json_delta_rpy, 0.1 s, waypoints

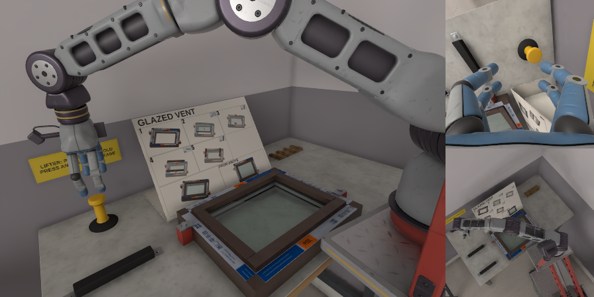R 708 602 164, 12 -1 -99, 99 -10 12, 70, tips 18 -43 146, 18 43 147, -18 42 147, -18 -42 146. Base. Camera 102 550 429, 83 -41 -37, -46 -89 -6

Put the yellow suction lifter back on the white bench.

{"arm": {"position": {"x": -79.6, "y": -14.2, "z": 47.4}, "rotation": {"roll": 0.3, "pitch": 3.9, "yaw": 0.1}, "grip": 0.56, "thumb": {"thumb_x": 0.0, "thumb_y": -0.2, "thumb_z": 0.0}, "index": {"index_x": 0.0, "index_y": 0.5, "index_z": 0.0}, "middle": {"middle_x": 0.0, "middle_y": 0.5, "middle_z": 0.0}, "ring": {"ring_x": 0.0, "ring_y": -0.5, "ring_z": 0.0}}, "base": {"forward": -0.7, "left": -0.1, "turn_left": 0.0}}
